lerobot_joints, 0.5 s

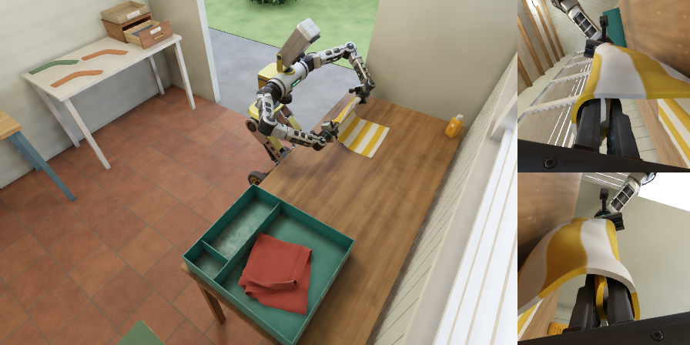R joints 103 54 -125 96 23 57 122, 450 -99 123, -2 100 0, -47 0 88, 8. L joints 103 60 -124 98 21 57 123, 445 128 123, 2 -100 1, 47 1 -88, 8. Torso joints 237. Base. Camera 944 -1368 1180, -44 51 -74, 79 61 -5
{"right_j1.pos": 103.3, "right_j2.pos": 54.3, "right_j3.pos": -124.8, "right_j4.pos": 96.1, "right_j5.pos": 22.8, "right_j6.pos": 56.5, "right_j7.pos": 122.3, "right_grip.pos": 7, "left_j1.pos": 103.1, "left_j2.pos": 59.8, "left_j3.pos": -124.5, "left_j4.pos": 97.7, "left_j5.pos": 20.7, "left_j6.pos": 57.1, "left_j7.pos": 123.2, "left_grip.pos": 7, "t1.pos": 236.7, "forward.pos": 0.0, "left.pos": 0.0, "turn_left.pos": 0.0}

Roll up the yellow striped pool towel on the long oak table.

{"right_j1.pos": 104.2, "right_j2.pos": 52.8, "right_j3.pos": -127.7, "right_j4.pos": 95.1, "right_j5.pos": 25.5, "right_j6.pos": 57.8, "right_j7.pos": 139.7, "right_grip.pos": 6, "left_j1.pos": 103.3, "left_j2.pos": 58.9, "left_j3.pos": -125.7, "left_j4.pos": 96.8, "left_j5.pos": 21.8, "left_j6.pos": 57.7, "left_j7.pos": 142.0, "left_grip.pos": 6, "t1.pos": 237.0, "forward.pos": 0.1, "left.pos": 0.0, "turn_left.pos": 0.0}
